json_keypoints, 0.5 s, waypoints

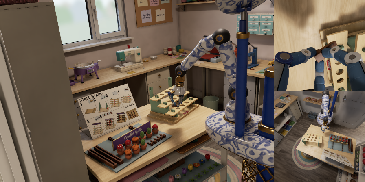R 414 165 967, 19 0 -98, 88 -44 17, 14, tips 0 -16 146, 12 7 145, -13 8 146. Base. Camera -791 1256 1661, 79 -51 -33, -57 -82 -10
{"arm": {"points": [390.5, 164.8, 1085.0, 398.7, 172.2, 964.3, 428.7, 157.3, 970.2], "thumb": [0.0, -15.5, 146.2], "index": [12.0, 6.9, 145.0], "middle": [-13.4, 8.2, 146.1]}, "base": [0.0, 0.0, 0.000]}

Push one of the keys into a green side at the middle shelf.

{"arm": {"points": [516.3, -9.5, 1112.2, 511.6, 2.0, 992.4, 531.5, 3.4, 993.5], "thumb": [0.0, -8.4, 143.0], "index": [6.0, 2.9, 142.0], "middle": [-4.5, 0.9, 141.0]}, "base": [0.0, -0.2, 0.000]}
